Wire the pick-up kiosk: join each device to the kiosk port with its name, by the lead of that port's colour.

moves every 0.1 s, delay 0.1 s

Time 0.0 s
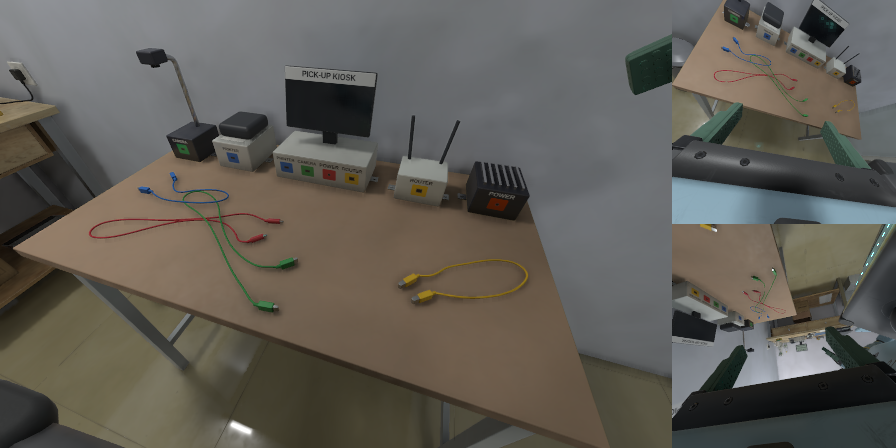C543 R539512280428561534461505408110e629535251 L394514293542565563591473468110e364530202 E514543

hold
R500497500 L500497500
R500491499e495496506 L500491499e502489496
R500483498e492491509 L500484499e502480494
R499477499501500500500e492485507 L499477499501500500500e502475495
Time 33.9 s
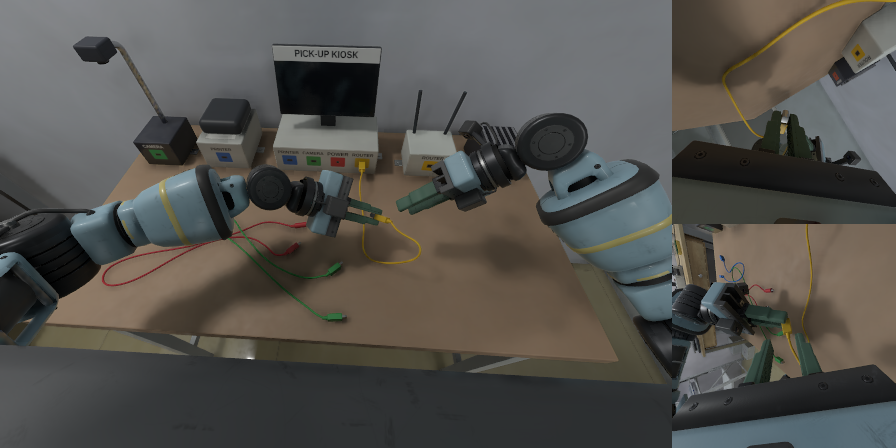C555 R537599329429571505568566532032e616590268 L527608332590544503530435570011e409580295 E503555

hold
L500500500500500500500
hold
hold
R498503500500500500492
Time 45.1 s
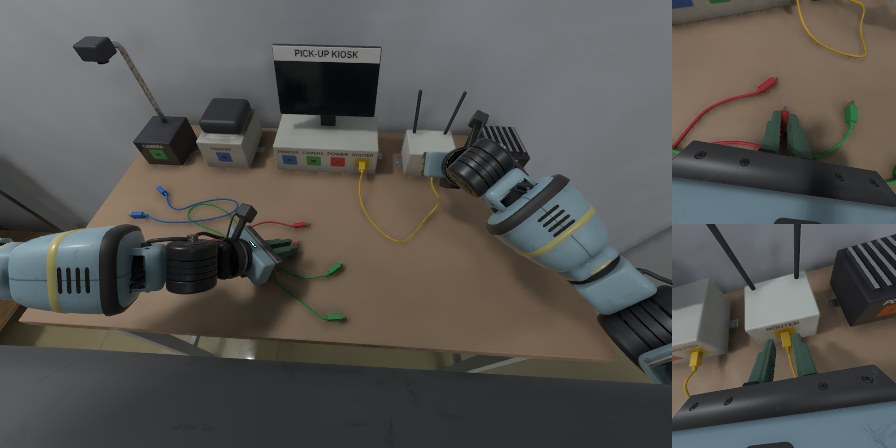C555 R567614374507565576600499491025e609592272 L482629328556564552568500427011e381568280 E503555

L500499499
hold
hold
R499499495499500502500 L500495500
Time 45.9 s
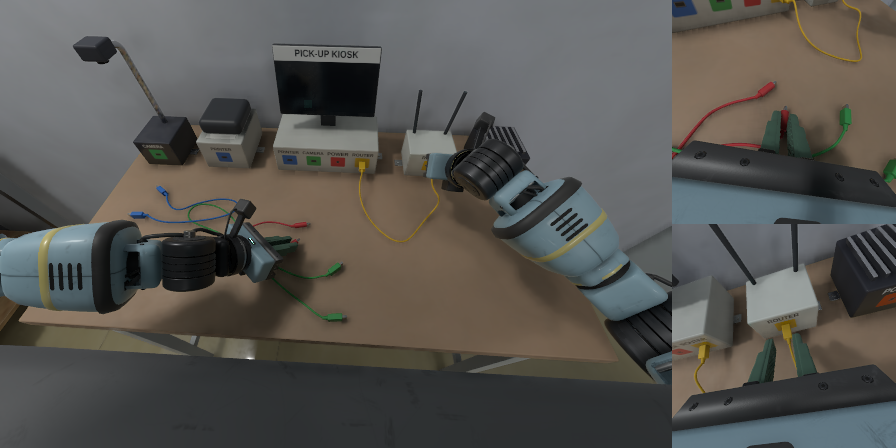C555 R567613370504567574600504491025e612592270 L482626327556564552569500427011e381566280 E503555

R493492462492499516500 L515488527500487500500
R493491461491499517500e515503480 L518493534500484501500e532506527
R493491460491499517500 L520496538501482501500e539508528
R493491460491499517500 L521498539501481500500
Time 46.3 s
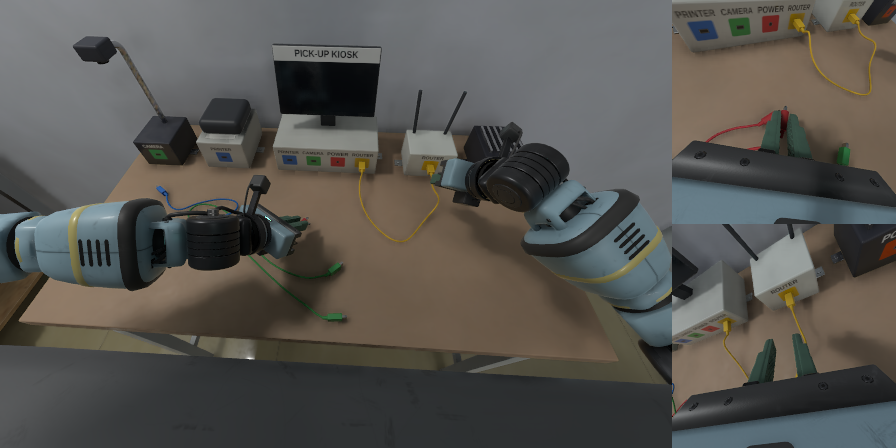C555 R563609353485574566595528490025e619593261 L488619339545565562581500441011e390567289 E503555

R493490460492499517507 L521498538501481500500
R493490460492499517500 L521498537500481500500
R493490461491499517500 L520498537500481500500
R494491465492499515500e512499477 L519499537501482500500
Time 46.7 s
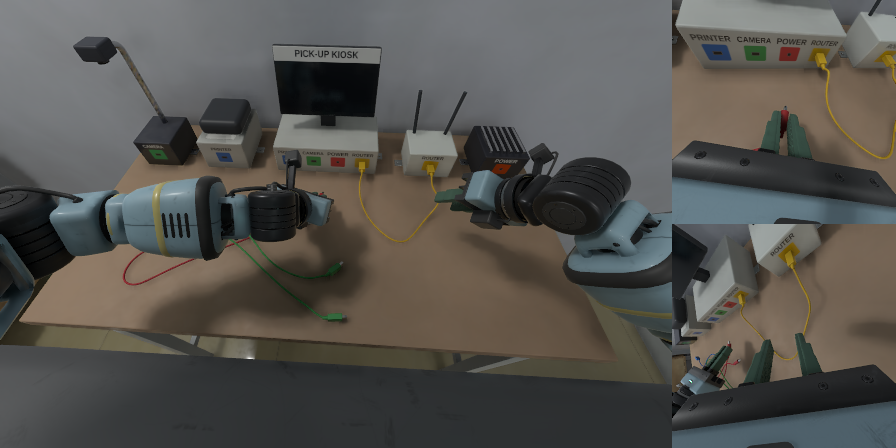C555 R561605337468575558587548487032e626593251 L497618354528564571593500463011e410572299 E503555

R495492471494499512500 L517501535501484500500
R496494480496499509500 L513503530501488500500
R498496488497499506500 L508505525500492501500
R499499494 L504506518
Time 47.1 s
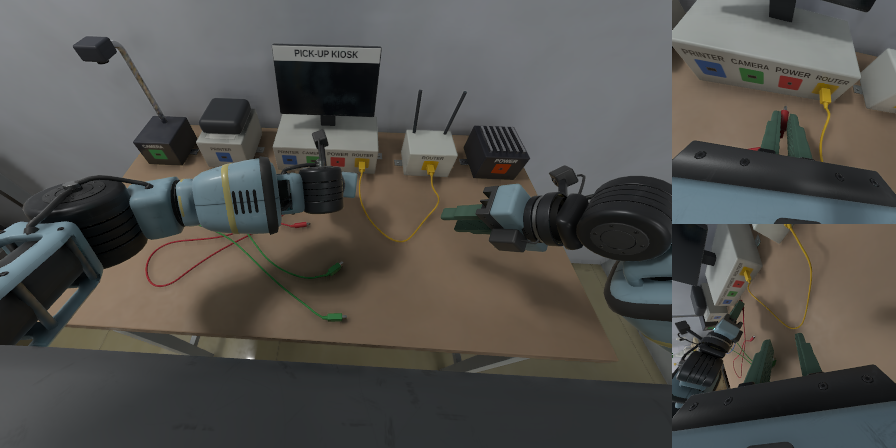C555 R558601323451571550575564482032e631592242 L505619370508564576599500490011e428574304 E503555

L501505511500499500500
L500503505
L500501502
hold
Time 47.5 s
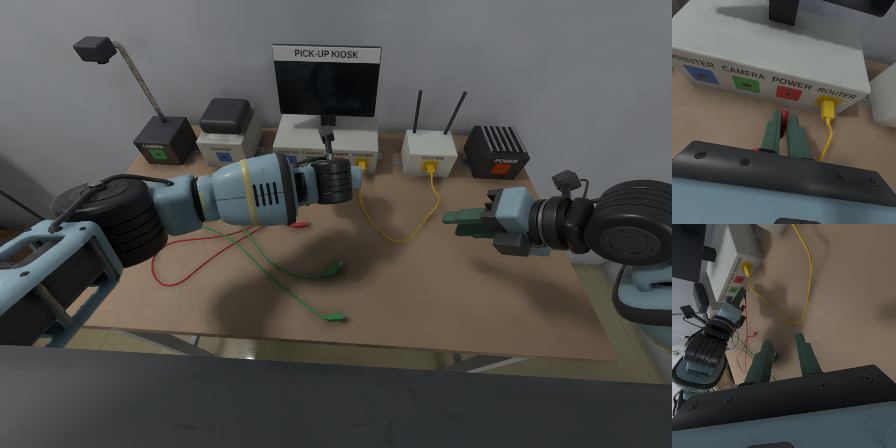C555 R558601321449571549573565481032e632592241 L507621376505565576600500493011e434574304 E503555

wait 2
L500500501
L500500503
L501500505500500499500
L501499507
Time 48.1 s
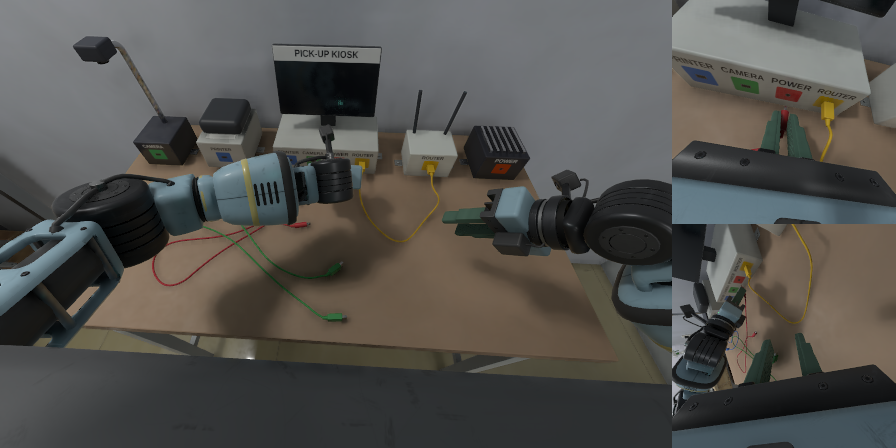C555 R558601321449571549573565481032e632592241 L507621377505565576600500493011e434574305 E503555

L501499507500500499500
L501499507
L501499507
L501499507
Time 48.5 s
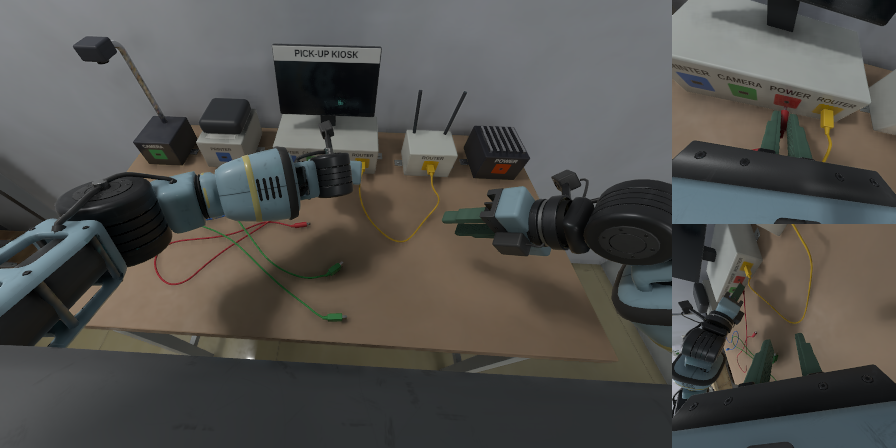C555 R558601321449571549573565481032e632592241 L507621380506565576600499494011e435574305 E503555

L500500506
L500500506
L500500508
R500500501 L500500510
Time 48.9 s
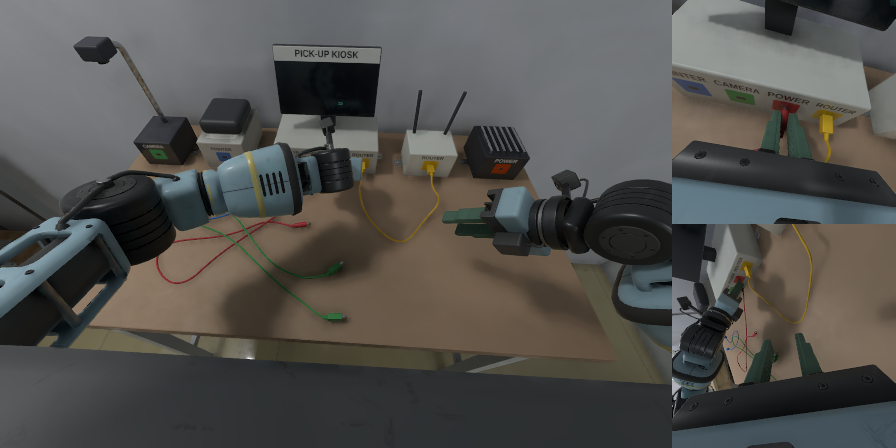C555 R558600321449571549573565482032e632592241 L507620382506565576600499494011e437573305 E503555

L500501511
L500502512
L500502511
L500502512
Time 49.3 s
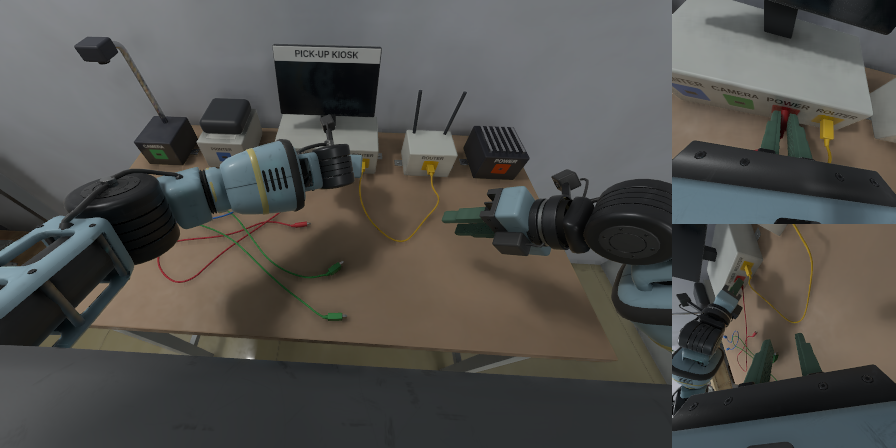C555 R558600321449571549573565482032e632592241 L507621384506565575600499494011e438573306 E503555

L500502512502500499500
hold
hold
hold
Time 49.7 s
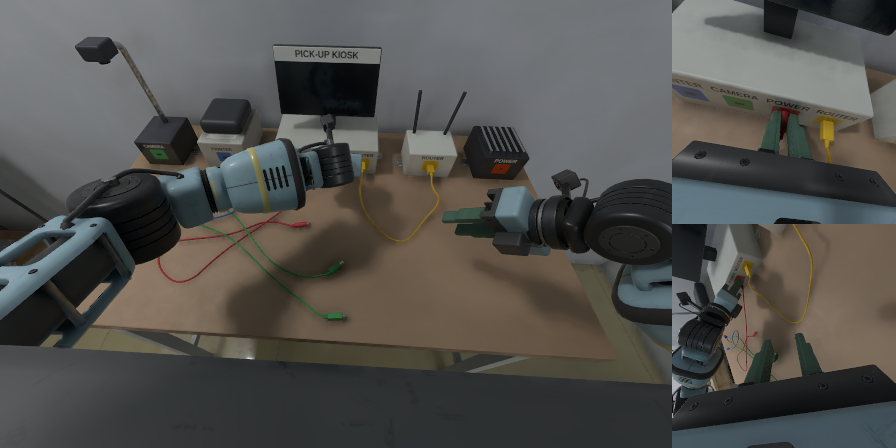C555 R558600321449571549573565482032e632592242 L508621385506566575600499494011e439573306 E503555

hold
R501502503
R501502504
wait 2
L500501506
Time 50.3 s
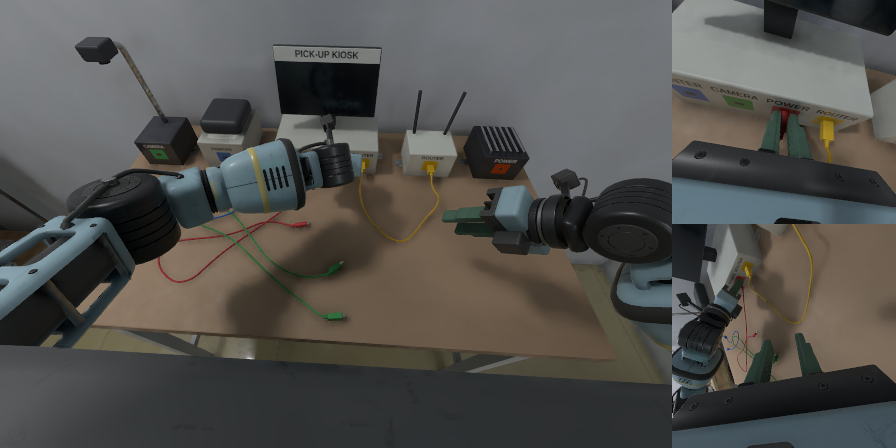C555 R558600322449571549573565482032e632592242 L508621385506566575600499494011e439573306 E503555

L500500502502500500510
L500500501
hold
hold
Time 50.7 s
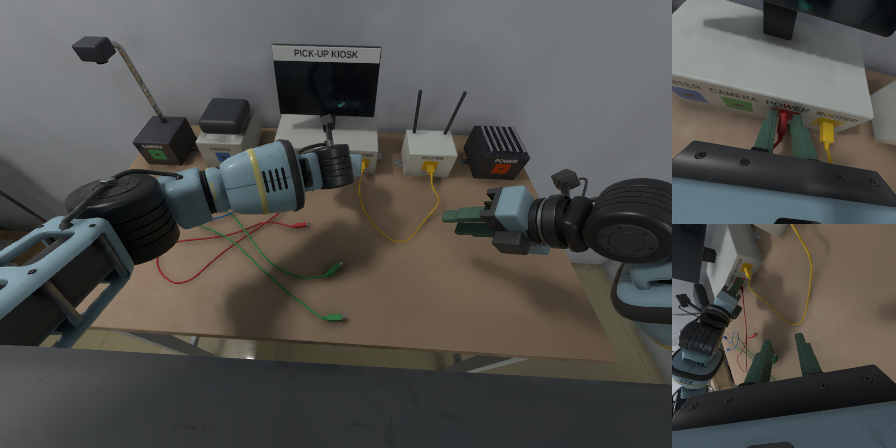C555 R558601322449571549573565481032e631592241 L507621384506565576600499494021e438573305 E503555

hold
L500496498
L499491496
L499484493499500500500
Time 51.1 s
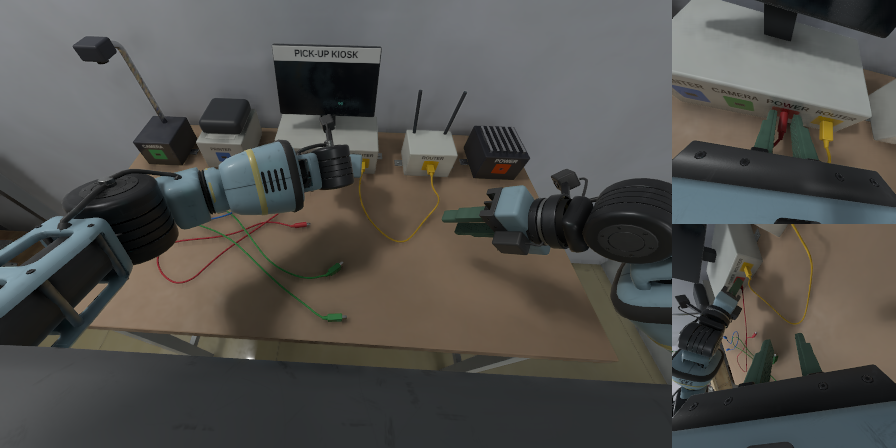C555 R558601322449571549573565481032e631592241 L507619383506564576600499494021e437573305 E503555

L498482489497499499500
L495484484493498499500e490487503
L493491480490498500500
L491498477486497500500
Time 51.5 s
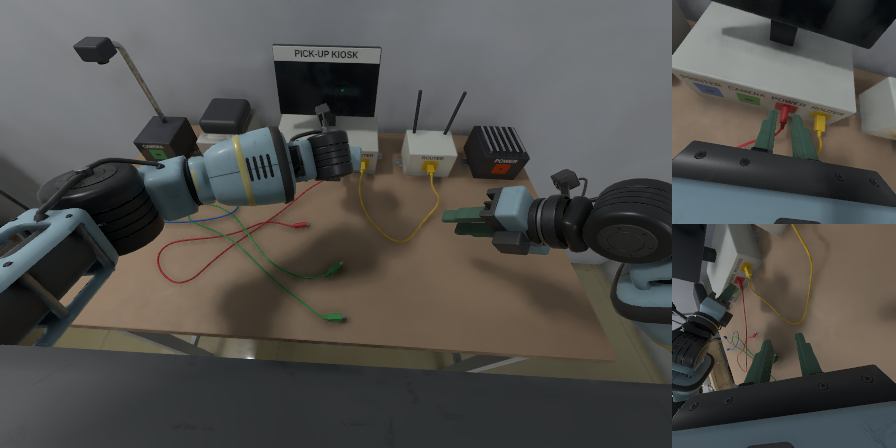C555 R558601322449571549573565482032e631592241 L506613378505570572600497495021e434569306 E503555

R500501500 L489505475483496499500
L488506474482496499500
L488508473481495500500
L489507473481495500500
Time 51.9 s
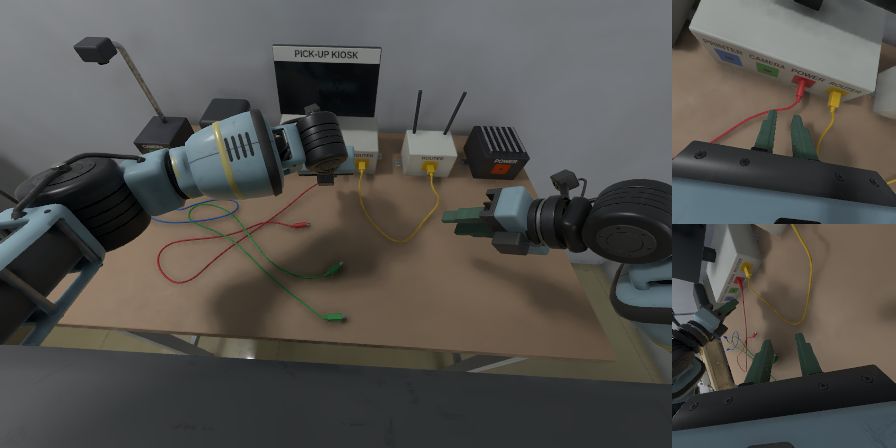C555 R558601322449571549573565481032e631592241 L501614367502585552600496502021e430568306 E503555

L489507473482496499500
L488506472482496499500
L488506472482496500500
L490505474482495500500
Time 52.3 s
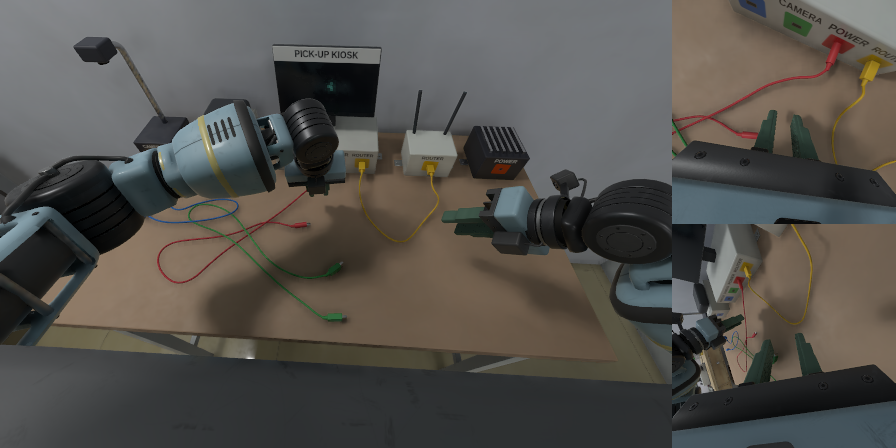C555 R558601322449571549573565481032e631592241 L496617355500596527600497509021e427568306 E503555

L490505475483494499500
L491504479486492499500
L493503484489490499500
L497502491494487500500
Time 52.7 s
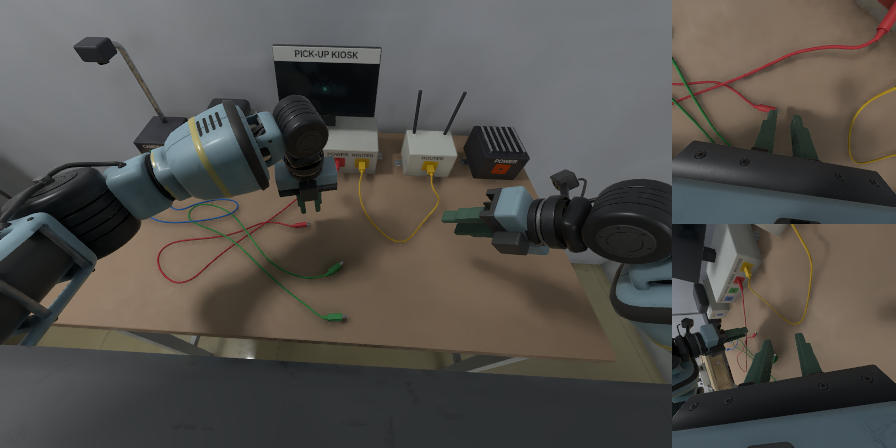C555 R558601322449571549573565481032e631592241 L491619345500600504598499519021e425570304 E503555

L499501496497483500500
L500500498499478500500
L500500500500474500523
L500500500500467500500e501502500
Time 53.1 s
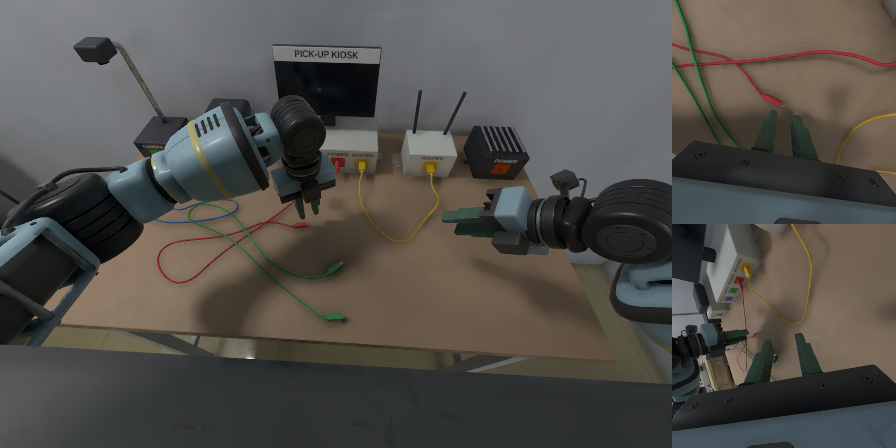C555 R558601322449571549573565481032e631592241 L491619343500600500588500547021e425572304 E503555

L500500500500460500500
L500500500501455500500
L500500500501452501500
L500500500500453501500
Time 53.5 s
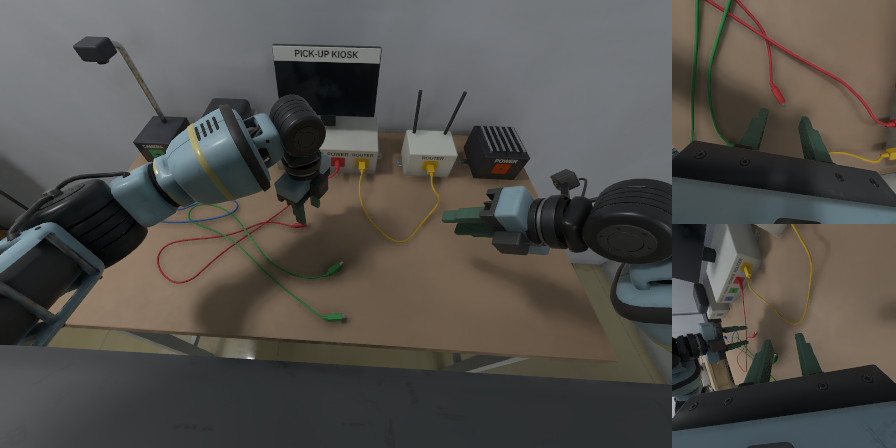C555 R558601322449571549573565481032e631592241 L491619343500600500545500589044e425574303 E503555

L500500500500458500500
L500501500500469500500
L500500500500479500500
L501500500500489500500
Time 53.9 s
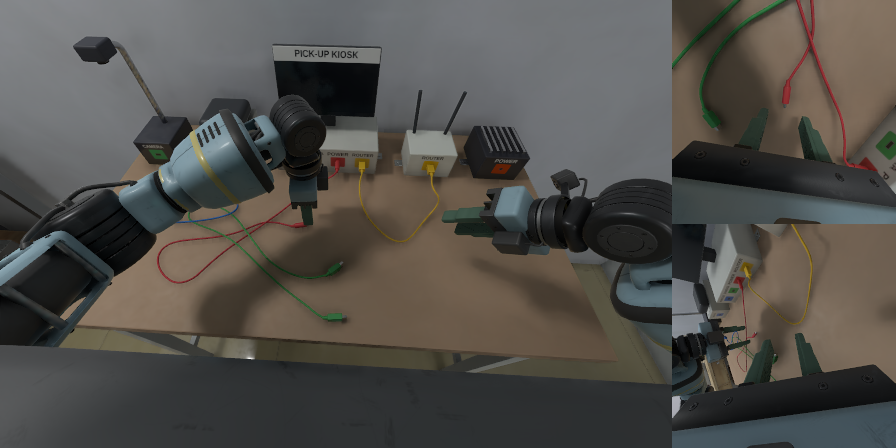C555 R558601322449571549573565481032e631592241 L491619343500600500491500600044e427578302 E503555

hold
hold
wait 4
R500499498
R499499498
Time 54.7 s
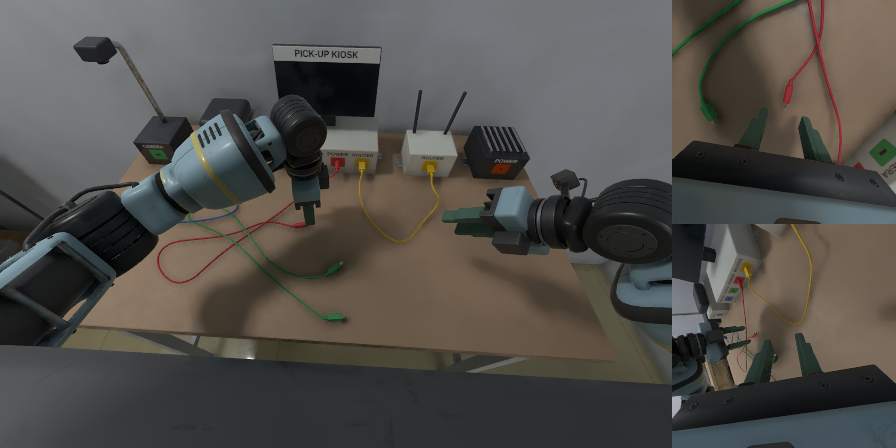C555 R558601322449571549573565481032e631592241 L491619343500600500485500599044e427578302 E503555

hold
hold
hold
L498504500500499500479
L497508500
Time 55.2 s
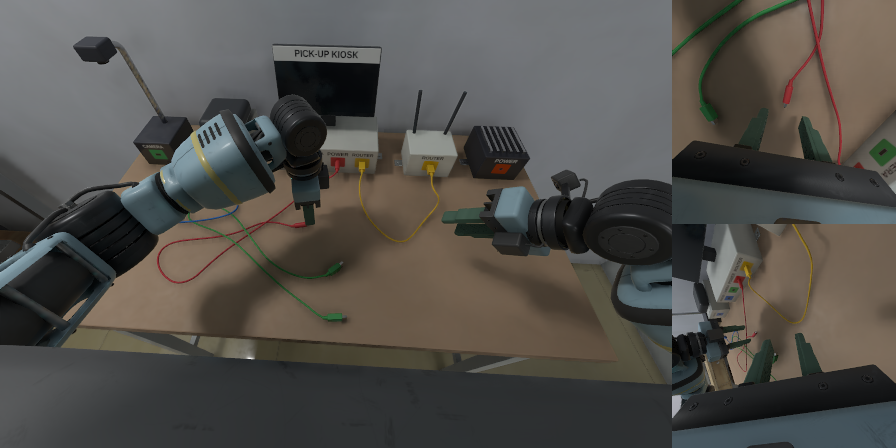C555 R557601321449571549573565481032e631592241 L491619343500600500485500599044e427578302 E503555

L496514499501499500500
L496517499501499500500
L496517499
L498515500
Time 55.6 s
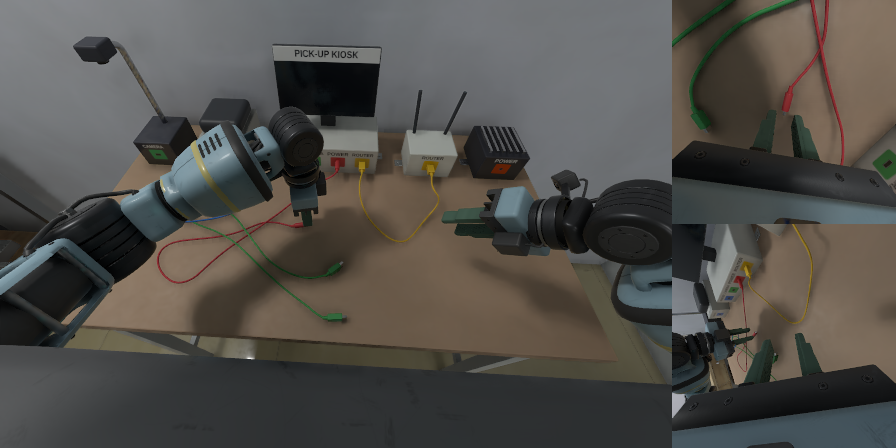C555 R557601321449571549573565481032e631592241 L489625343500600500483500599023e426581300 E503555

L499513500
L500509500
L500504500
L500502500
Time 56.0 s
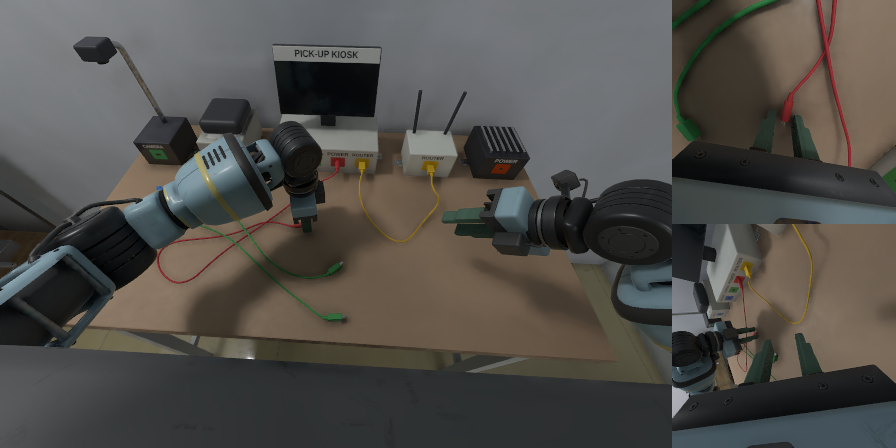C555 R557601321449571549573565481032e631592241 L489630343500600500483500599023e425583299 E503555

L500501500500500500477
hold
hold
hold
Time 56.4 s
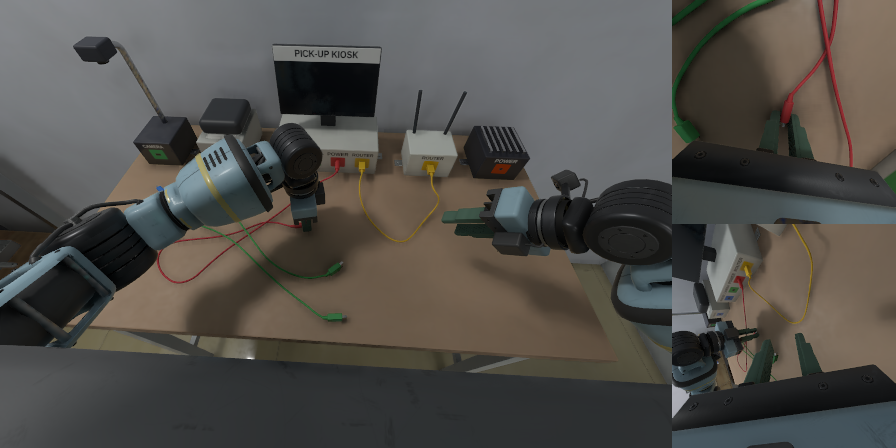C555 R557601321449571549573565481032e631592241 L489631343500600500483500599012e425584299 E503555

hold
hold
L500495500
L500489500500499500500
L502484500499498500500
